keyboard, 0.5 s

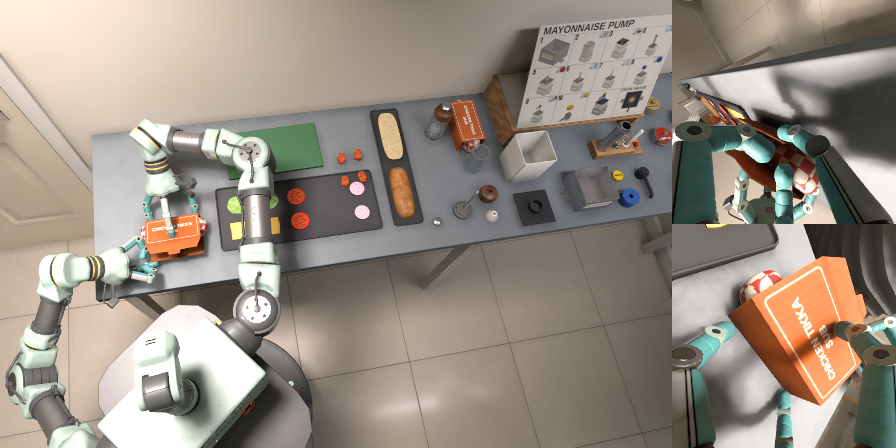R -326 1336 504, 16 75 -64, -75 -33 -57, 121, tips 0 -68 147, 60 35 147, -58 34 147. L -364 1344 386, 66 68 30, -62 73 -29, 9, tips 0 0 147, 16 -10 108, -17 -9 108. Base. Camera 1374, 8 93 36, 100 -9 0

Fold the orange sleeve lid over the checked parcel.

R> a1 r1 w1 k4 l1 x19 thumb 0 8 0 index -8 -5 1 middle 9 -6 1 L> a3 r6 w7 i5 l11
